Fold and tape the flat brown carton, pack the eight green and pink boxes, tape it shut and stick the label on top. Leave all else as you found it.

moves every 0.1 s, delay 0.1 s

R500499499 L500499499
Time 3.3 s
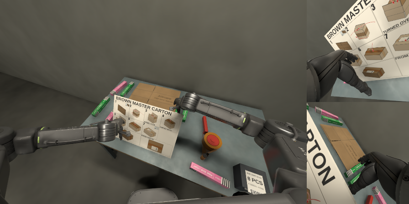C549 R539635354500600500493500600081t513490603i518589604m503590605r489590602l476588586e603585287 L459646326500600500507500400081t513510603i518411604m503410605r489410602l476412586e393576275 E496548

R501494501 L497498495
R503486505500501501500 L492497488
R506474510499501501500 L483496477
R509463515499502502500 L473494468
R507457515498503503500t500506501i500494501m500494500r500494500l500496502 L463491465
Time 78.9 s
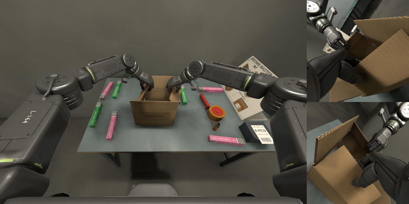C550 R530616366503599514402501517020t505515605i516547604m501548604r490549602l476548592e596556301 L495616372502599514401499516022t512486606i517452605m504451605r489451603l477450593e435559310 E500550

R480529498t512510498i501511501m502509501r500508500l500507500e484515507 L519529493t501483496i500492501m499493500r500493500l500489498
R484531498t511516498i500506501m501505501r500505500l500506500 L514533493499501499500t503479495i500496500m499497500r500497500l500494498
R487526499t510515498i500510501m501509501r500509500l500509500 L509537496t507483496i500492500m499492500r500493499l501491498
R490519501t508520498i500506500l501508500 L504540498t512478496i500497500m500497500r501498499l499500500
R492511502t504514498i500510500m501512500r500510500l501511500 L499540499t516481496i500493499m500494498r501494499l499497501
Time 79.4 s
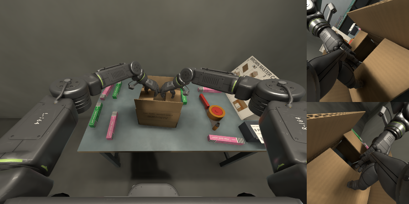C550 R523625367505599513402502517034t516512604i517561606m503556605r490561602l476561592e589560305 L501626371501599515401498517031t504485603i518440606m503443606r489441602l478436590e440563311 E500550

R492503500t502502499i500509500m501518500r500509500l500510500 L494532499t510498498i500490499m500484499r500490500l499493501
Rt500496501i500506500m501518500 L487523498t506511502i500490500m500481500r500489500l501493501
Rt498494501m501515499 L483518498t503516504m500484499
Rt497492501m501512499 L483513499t501518504m500489499l500498500
Rt497492501m500504500 L485510500t499517503m500497500l499498500
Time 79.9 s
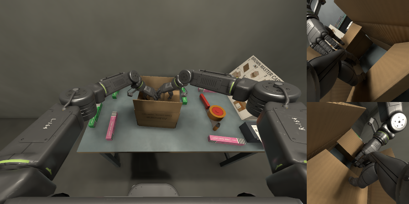C550 R521626366503599513402501517044t517517603i517571605m504576605r490571602l476572592e588561303 L497638370503599513402500517039t518479602i518430606m504424604r490430602l478429592e442571308 E500550

Rt497491501m500495501 Lt498516501m500505501
Rt497491501m499493501 Lt497514500m500507501l500499500
Rt497491501m499494501 Lt497513500
Rt497491500m500497500 L498499499t497511500
Rt498491500 Lt497509500
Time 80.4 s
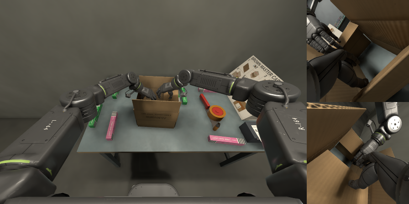C550 R521626366503599513401501517048t513510605i517571605m503572606r490571602l476572592e588561303 L495640370502599513401500517051t516492604i518430606m504429605r490429602l477427592e442573307 E500550

Lt496508500
hold
Lt497506499
L502497499t498504499
L507494498t498503499
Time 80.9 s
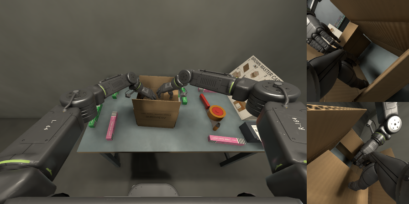C550 R521626366503599513401501517052t511506605i517571605m504571605r490571602l476572592e588561303 L494641370502599513401500517054t513495605i518430606m504429605r490429602l477427592e442573307 E500550

L514488497e506491502
Rt501497500 L519482495t499503500
L519476495t499502500
L516472495t500501500
Rt501499500 L512470497
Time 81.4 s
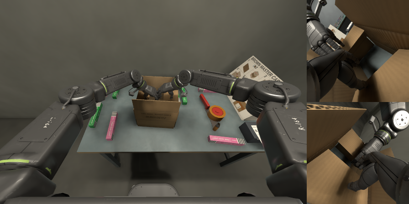C550 R521626366503599514402500518049t512505605i518568605m503565604r489570602l476572592e588561303 L500635369502599513401499517051t511495604i518430606m504433605r490430602l477427592e442570308 E500550

Rt501500499i500504500m501509501 L510471497t501500500m499494500r500497500
R496511496i500506500m501512502r501503500 L509476497t501500500m499492500r500494500
R496520496t500501500m501514502 Lt501499500m498490500r500492500
R498530495t500502500i499507500m502515501r501504500 Lt502499500m498488499r500490499
R502538495t501502500i499508499m502515500 Lm498486499r501489499
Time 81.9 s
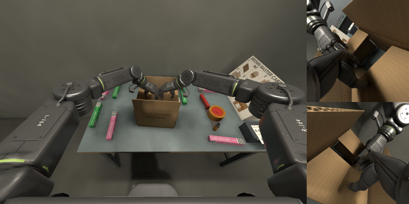C550 R523626366500599515402497519048t512506604i518568606m502564605r489569602l476572592e590562302 L500630369501599513401499516048t511493604i518430606m505437605r489436603l477427592e440566309 E500550

R508540494m502515499r501503500 L510489499m497485499r501488499
R514539493t501502501m503512499 Lm495484499r501486498
R515529492t501499501i499500500 Lt501499501m494486499r502487498
R513516493t501501501i500498501m504506499r500499500 Lt500498500i500501500m495492500r502497499l500501500
R508504496t500503500i500493501m500491500r499495500l500496500 L499499498t500495500i500505500m500503501r501505501l500505500
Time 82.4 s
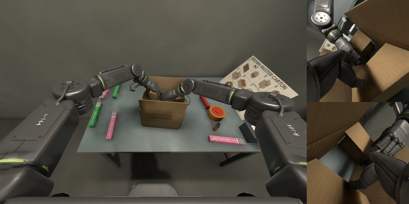C550 R528639364501599513402499518054t513510604i517574605m504580605r490573602l476572592e590570300 L503627368502599513402500517054t513492605i518430606m502422604r489422601l477427592e441565308 E500550

R499497498t500503500i501493500m499488500r499494500l500495500 L496499499t500494500i500506500m502512501r500508501l500506500
R492486500t500507500i500489500m499488500r500490500l500491499 L491499500t500490500i500510500m502512501r499512501l500509500
R488475501t500504500i500494500m499495500r500494500l500497499e496485506 L488499501t500495500i500506500m501505500r500506500l500504500
R492465501i500495500m500495500r500495500l500496500e501480504 L485497501t499497500i500506500m500506500r500505500l500504500
R500460499t500502500i500494500m500495500r500495500l500494500e507477501 L485493500t499497500i500506500m500506500r500505500l500504500
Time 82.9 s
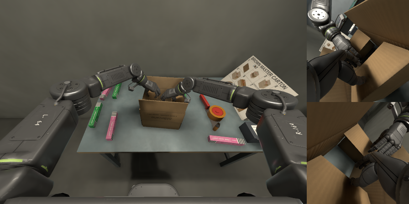C550 R526635364503599513401501517033t513519604i517563605m503567605r489563602l477564591e591567300 L500627369502599513401500517034t513483604i518440606m503434606r490434602l477436592e439565308 E500550

R505461498t500502500m500495500r500495500l500494500e509479499 L488486500t500497500i500506500r500505500l500504500
R504464498t500503500i500494500m500495500r500495500l500495500 L494480499t500497500i500506500m500506500r500505500l500504500
R501460497t500503500i500494500m500495500r500495500l500495500 L498472499t500496500i500506500m500506500r500505500l500505500e496483501
R499451495t500503500i500494500m500495500r500495500l501495500 L499465500t500496500i500506500m500506500r500505500l500505500e497479501
R498445489501507503500t500504500i500494500m500495500r500495500l501495500 L500458501501498499500t500496500i500507500m500506500r500505500l500506500e495476501
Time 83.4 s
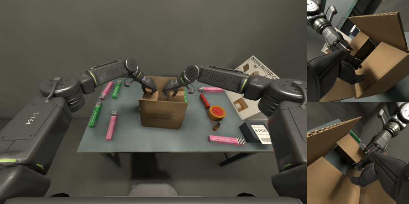C550 R527617364503599514401501517022t513522604i517554606m503559605r489555602l476556592e594558300 L497619370502599514401500517019t513478605i518449606m503443606r490441602l477443592e435561308 E500550

R497446481502516507500t500504500i500494500m500495500r500495500l500495500 L501454503502495499500t500496500i500507500m500506500r500505500l500506500
R495455473503523510500t500504500i500494500m500495500r500495500l500495500 L503453508503490497500t500495500i500507499m500506499r500505500l500506500
R491464467504526512500t500504500i500494500m500495500r500495500l500495500 L507454513504486496500t500495500m500506499r500505500l500506500
R485478461503527512500t500504500i500494499m500495500r500495500l500495500 L513465521505483495500t500495500m500506500r500505500l500506500
R479489456503527513500t500504500i500496499m500495500r500495500l500495500 L519478530505481494500t500495500r500505500
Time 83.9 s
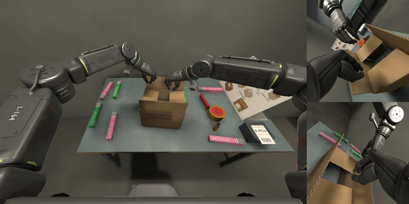C550 R525598355496598519411488543008t513528604i518545606m503551605r489547602l477548592e604545293 L498600374504598518400503504003t513471605i518458605m503453605r490449602l476453592e432551309 E500550

R474497453503527513500t500504500m500495500r500496500 L525491535506481494500t500495500m500505500r500505500
R472500453504527513500t500504500m500495500r500497500 L528498537506481494500t500495500r500505500
R473501457504527513500t500505500m500495500e494531507 L526506531506483495500t500497499m500501499r500505500e529505503
R475503461505526513500t500505500m500496500e486532512 L522514523505485496500t501486494i499507497m500503498
R479512471504522512500t500503499i500499500m500499500e480532514 L516521514504489497500t503473486i498515493m501507496
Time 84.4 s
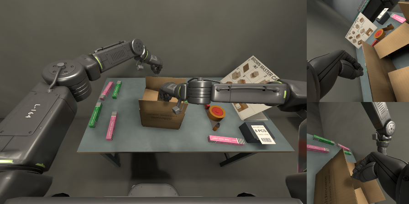C550 R514597335488596527438472574000t513533605i518543605m503543605r489542602l477544592e608549290 L509597389506596526403512478000t512466605i518457605m503458605r490457602l476456592e444550310 E500550

R482524483503517509500t501514494i499492497m500497498 L512525507503492498500
R487531494502512506500t503527486i498484493m500493496 L508526501502495499500t503486494i499510496m500504499
R491531499501508504500 L506525498502497499500t501497499i499504499m499501500
R495522501t503514494i499489496m501496499 L503517496t500502500i499501499m499500500
R498511503t502502499i499496499m501499500 L501508493501499500500
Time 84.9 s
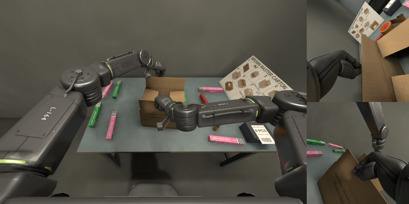C550 R508607330484593533460463584000t511542602i519540605m502541605r489542602l477544592e600564295 L514607392505595530406515469000t512462603i519457606m503459605r490458602l476456592e451556310 E500550

R500502505t501496501i499500500m501499500 L498501491
R501499507i499500500 L497498489m500501500
R502498510 L497498487t501497499
R502499512t500501500 L497498484
R502499515 L497498481m501501500
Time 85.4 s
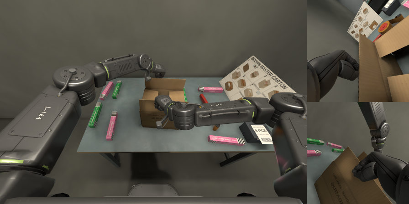C550 R508609334484593533460463584000t512538603i519542606m503541605r490541602l477544592e600565295 L514608389505595531406515468000t511465603i518460605m503459605r490458602l476456592e447555311 E500550

R503500517e498493502 L496499478
R503501519 L495500476
R503504520t500500499 L496503474i500499500
R503507520i500499500m499500500 L496507474t502495499i500501500e488485498
R503511519 L496511475t504481492i499509496m500505497
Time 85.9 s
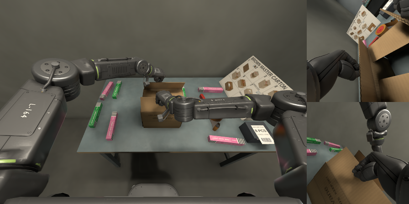C550 R510610342484593533460463584000t511538603i519542606m503540605r490538600l477543592e600564295 L512609380505595531406515468000t511465603i518460605m504459606r490458602l476456592e438549310 E500550

R503514517 L496516477499500500500t506468481i498517491m501509494
R504517515 L497519480t506468479i496520489m501510494
R503520512t501500500m500502501 L497522484t504479486i496514492m502507495
R502522510500501500500 L497524488t507478485i498519490m502507496
R501522507m500502501 L498524492t506479485
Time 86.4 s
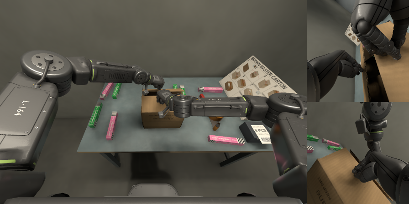C550 R511616349484593534460463584000t511537602i519542605m503540604r490540601l477543592e599566296 L511615372505595531407516468000t512451598i518461604m504461604r490458602l476456592e436544310 E500550

R501521504 L498521495
R500518501e497507500 L499517497t504487492i499513492m501505497
R500514499 L499513499t503492497i500510494m501504498
R500503495m500499500 L499503503t502495498i500508494m500503498
R501491490 L498491508t501502503i502502497m500501499
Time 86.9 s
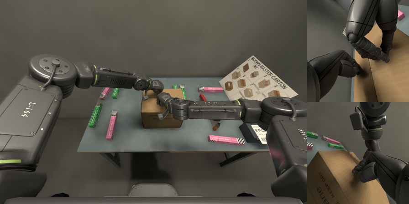C550 R511622350484593534461462584000t511537602i519542605m502543606r489542602l477543592e598570296 L511622371505595530407516468000t510452599i516464602m503461604r490458602l476456592e437546310 E500550

R503475482 L496475516t501510506i504496500m500498501
R505462476t501500499 L493461522t501511504i504495500
R515454475m501498499e522472489 L484453522t499511504e490496496
R527452479 L472451518i501498501e482489495
R538454484t501501500 L461453512i501498501
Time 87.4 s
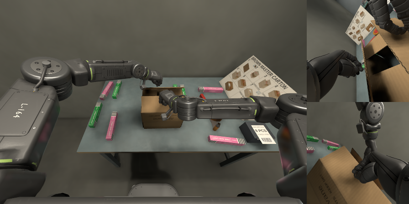C550 R515609342484593534461462584000t511536602i519541605m503542605r489542602l477543592e603564293 L507609378505595530406515468000t512452601i519461600m503460604r490458602l476456592e434548309 E500550

R542458489 L457457506i502498501
R538465492 L460465503t497510504
R530473495 L468474502
R519483497 L481484501i501498501
L491492501t497511503i501497502
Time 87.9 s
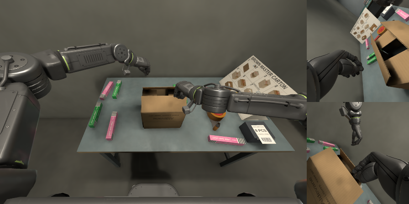C550 R531593339484593534461462584000t511536602i519541605m503542605r489542602l477543592e617553280 L491593381505595530407515468000t512453602i521460601m503460604r490458602l476456592e422542305 E500550

hold
Lt497511503m500498501
hold
Lt497507502i501499500m501499500
Lt496507502
L499500498
L499500498
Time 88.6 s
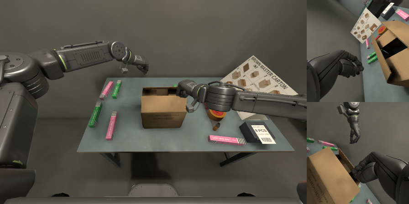C550 R532592339484593534461463584000t511536602i519541605m503542605r489542602l477543592e619552278 L490592382505595530406515468000t513454602i521460602m504460604r490458602l476456592e420542304 E500550

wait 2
R499499498 L500498498
R499495498e499492501 L500494498e502494501
R500488498e499485501 L500488498i501499501e502488501
R500479499t501502500e499478501 L499480498e502480501
R500472499e500475501 L499473498e502477501
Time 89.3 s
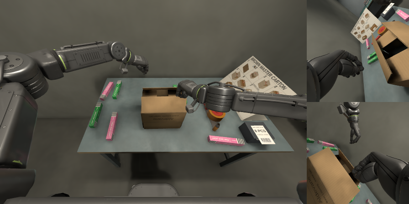C550 R532593339484593534461463584000t511536602i519541605m503542605r489542602l477543592e619552278 L490592381505595530407515468000t513454602i521460602m504460604r490458602l476456592e420542304 E500550

R499469499e499474501 L499468498t495508502e501475500
R499473498e499476501 L500472499i501498500e502478501
R499474499e499476501 L500474499e502477501
R499474499e499474501 L500475499m499499501e502476501
R500473499e499473501 L499473498e501475501
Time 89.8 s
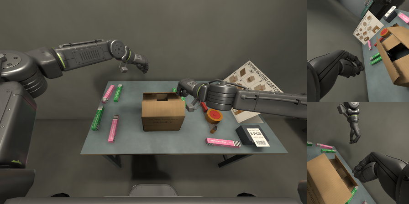C550 R532591339484593534461463584000t511537602i519541605m503542605r489542602l477543592e619551278 L490591381505595530406515468000t513454602i522460602m504460604r490458602l476456592e420541304 E500550

R500472498e500473501 L499472498e501475501
R500471498e500472501 L499471498e502474501
R499475499e499476501 L500475498e502477501
R499475499e499476501 L500475499e502477501
R499476499e499475501 L500476499e502477501
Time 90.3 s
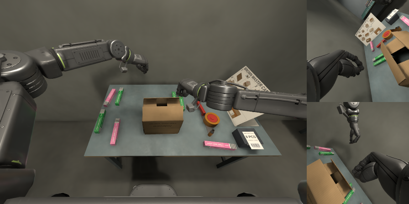C550 R532591339484593534461463584000t511537602i519541605m503542605r489542602l477543592e619551278 L489591381505595530406515468000t512455602i522459602m503461604r490458602l476456592e420541304 E500550

R500480499e499477501 L499480499m500498500e502478501
R500488499e499486501 L499487498
Re500492501
R499498499
R499498499
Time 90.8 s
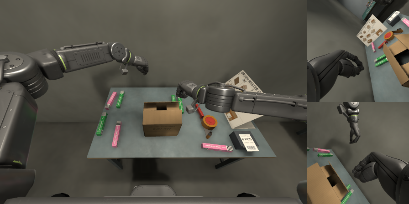C550 R532593339484593534461463584000t511537602i519541605m503542605r489542602l477543592e619552278 L489593381505595530407515468000t512455602i522459602m503460603r490458602l476456592e420542304 E500550

hold
Li500500501
hold
B501499503
B504497512
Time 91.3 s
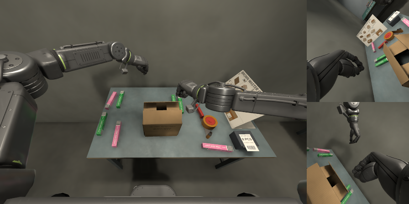C550 R532592339484593534461463584000t511537602i519541605m503542605r489542602l477543592e619551278 L490592381505595530406515468000t512456602i522459603m503460603r490458602l476456592e420541304 E500550

Li500500499 B508493525
B512490537
B516488548
Li500499500 B519486557
B522483564
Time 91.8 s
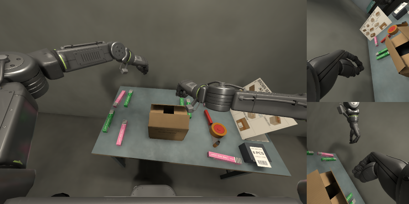C550 R532592339484593534461463584000t511537602i519541605m503542605r489542602l477543592e619551279 L489592382505595530407515468000t512456602i522459602m503460603r490458602l476456592e420542305 E500550

Li499500500 B524482570
Ri500499500 B525482574
B526481576
Rt502501500 B526481576
Lt495507502 B525482574
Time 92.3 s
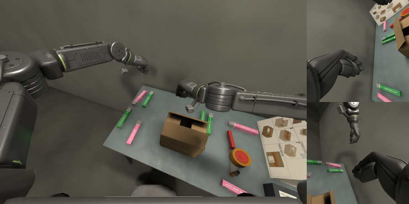C550 R532592339484593534461463584000t511537602i519541605m503542605r489542602l477543592e619551278 L489592381505595530406515468000t512456602i521459602m503460603r490458602l476456592e420542304 E500550

B523483569
B521484563
Rm500498499 B518486555
B515489545
B511491534
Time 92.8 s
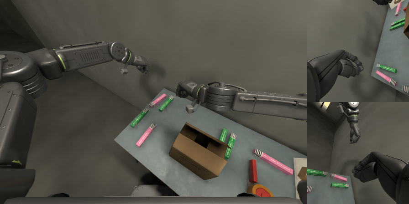C550 R532592338484593534461463584000t511537603i519542605m503542605r489542602l477543592e619551274 L489592381505595530406515468000t512456602i521459602m503460603r490458602l476456592e421541304 E500550

Li501500500 B507494522
B503497510
hold
hold
Ri500499500
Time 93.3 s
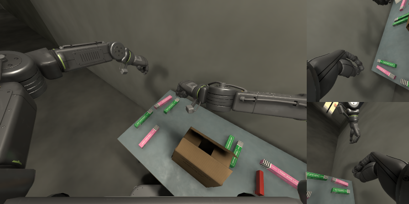C550 R532592338484593534461463584000t511537603i519542605m503542605r489542602l477543592e619551278 L489592381505595530406515468000t512456602i522459602m503460603r490458602l476456592e420541304 E500550

Rt501493502i500510502m500504501r500498498
Rt500477504i502526504m500517504r502491489l504495496 Li499499500
Rt499466503i504539501m501535503r503487471l508487483
Rt501463499i501535498m502535500r502494461l507487467
Rt501474497m502529497r500501469l501496466
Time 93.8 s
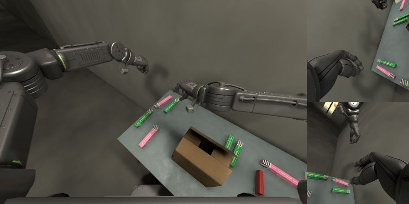C550 R532592339484593534461463584046t511511607i522571608m503567609r493529580l483533580e619551278 L490592381505595530406515468000t512456602i521458602m503460603r490458602l476456592e420542304 E500550

Rt501484496i498513496r499504486l499502480
Rm501508498l499502493
Rt500497499r500500499l500500498
Ri500504499r500500499
Li501500500
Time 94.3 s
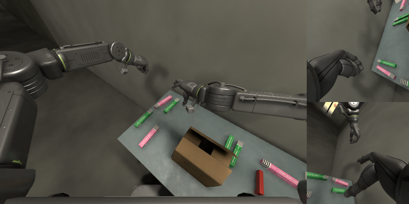C550 R532592339484593534461463584081t512489603i520586605m505589606r492532558l483531552e619551278 L489592381505595530407515468000t512456602i521458602m503460603r490458602l476456592e420541304 E500550

Rr500501499l500501499 Lt494507502
R500498500502499499500
R502496503506496498500
R506493508512492495500r500501499l500501499
R511490512519488492500 Lm500498501
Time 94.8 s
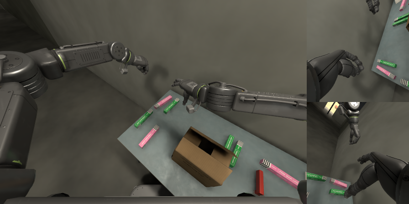C550 R532591340484592537458460581081t512489603i520589604m505590606r492533556l482532551e619551277 L490592381505595530406515468000t512456603i522458602m503460603r490458602l476456592e420541304 E500550

R516488514527483487500e511510480
R522487514534479480500e514512474 Lt494508502
R528488510540475471500e516510468 Li499500501
R534492504545472462500e517508462
R539501495547469452500 Lt494508502
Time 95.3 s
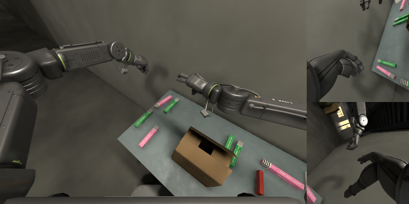C550 R542586347491569572425448541081t512489603i520589604m505590606r492534555l482533550e625554268 L489592381505595530406515468000t512456603i522458603m503460604r490458602l476456592e420541304 E500550

R544514485547466443500 Lt494509502i500499500m499498502
R549529474545462434500
R557545463540458426500 Lt495510502
R568559452532454421500 Lm500497501
R584570442522451418500
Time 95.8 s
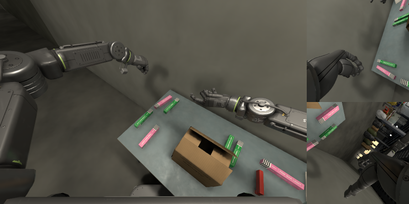C550 R562594339480518596409532475081t512489603i520589604m505590606r492534555l482533550e631554247 L489592381505595530406515468000t512457603i521458603m503461604r490458602l476456592e420541304 E500550

R600573431509449418500e501478454 Lt495509502e502503501
R615565422496448420500 Lt495506501i500501500m500498501
R624550414484450425500
R627529411475455433500 Lm499498501
R622508411468462441500
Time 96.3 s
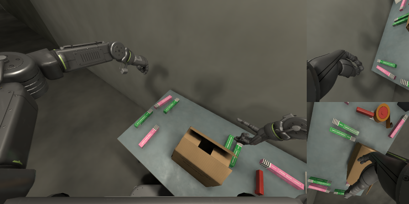C550 R608623306451559565527580447081t512489603i520589604m505590606r492534555l482533550e632545226 L489592381505595530406515468000t512457603i522459603m503461604r490458602l476456592e420542304 E500550

R610489417465470449500e492475478
R593476427466477458500e493481484
R573471440470484467500e494485487
R552473455476490476500e496489494
R531480471484495485500
